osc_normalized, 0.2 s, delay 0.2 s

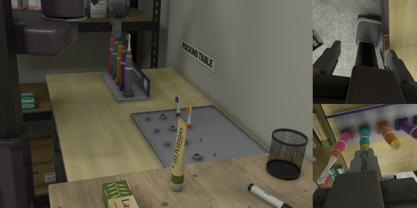R 475 -284 202, 1 0 -100, -93 -37 -1, 13. L 334 104 326, 0 0 -100, 0 -100 0, 94. Base. Camera -1050 -503 549, 92 3 -39, 5 -100 5

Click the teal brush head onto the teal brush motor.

[0.001, 0.001, -0.042, 0.000, 0.000, 0.000, 1.00, -0.003, 0.003, 0.001, 0.000, 0.000, 0.000, -1.00, 0.000, 0.000, 0.000]
